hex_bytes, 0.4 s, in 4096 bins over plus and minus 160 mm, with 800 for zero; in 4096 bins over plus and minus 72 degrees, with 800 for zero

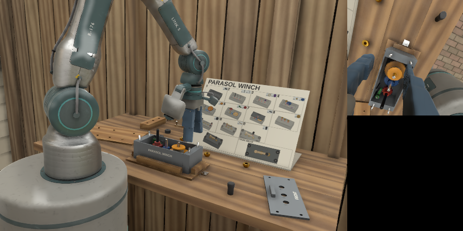R 61 343 963, -2 100 -1, -44 -2 -90, 70. Base. Camera 465, 1 27 96, 100 -4 0

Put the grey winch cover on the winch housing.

C818C89047F17FC78F39F800800800
